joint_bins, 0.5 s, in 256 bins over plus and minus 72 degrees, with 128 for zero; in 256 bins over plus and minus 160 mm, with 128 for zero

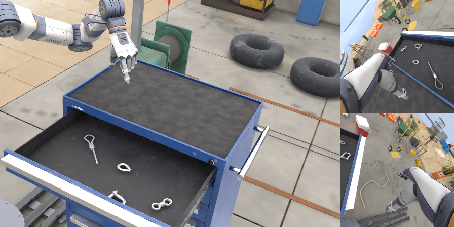R joints 110 15 -86 115 74 -96 98, 450 37 1198, 0 0 -100, 100 0 0, 96, tips 15 -12 123, 21 106 124, 4 106 125, -13 107 122, -28 104 102. L joints -30 59 69 121 79 -95 1, 343 522 1147, 0 0 -100, -100 0 0, 72, tips 15 12 123, 15 -105 124, 6 -43 74, -10 -40 66, -22 -39 60. Torso joints 774. Base. Camera 1446 -96 1835, -66 51 -55, 55 83 12

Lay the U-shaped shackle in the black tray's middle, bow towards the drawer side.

128 128 128 128 128 128 128 255 128 128 128 128 128 128 128 128 128 128 128 128 128 128 128 128 128 128 128 128 128 128 189 128 128 128 128 128 128 128 128 128 128 128 128 128 128 128 128 75 222 96
